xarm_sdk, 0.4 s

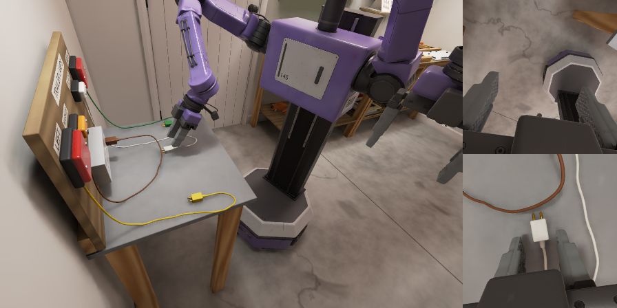R 533 -183 811, 48 -15 -87, -29 -96 0, 39. L 455 368 1085, 0 0 -100, 0 -100 0, 94. Base. Camera 853 338 1289, -58 -48 -66, -70 71 10
right.set_servo_cartesian([533.3, -182.9, 810.5, -179.9, -30.0, -17.2])
right.set_gripper_position(350)
left.set_servo_cartesian([455.0, 368.3, 1084.6, 180.0, 0.0, 0.0])
left.set_gripper_position(850)
base.move(0.0, 0.0, 0.0)

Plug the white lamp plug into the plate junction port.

right.set_servo_cartesian([535.5, -183.5, 804.1, -179.9, -29.9, -17.2])
left.set_servo_cartesian([454.7, 368.2, 1084.7, 180.0, 0.0, 0.0])
